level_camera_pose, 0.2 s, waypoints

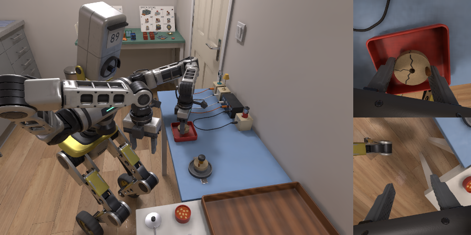R -96 506 525, 0 100 0, 97 0 -25, 60. L 53 624 791, 0 100 0, -24 0 -97, 55. Base. Camera 663, 2 58 81, 100 -3 0
R476626381500600500597500475060 L513656448500600500476500403055 B500500500

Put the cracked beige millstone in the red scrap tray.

L513661448500600500476500403049
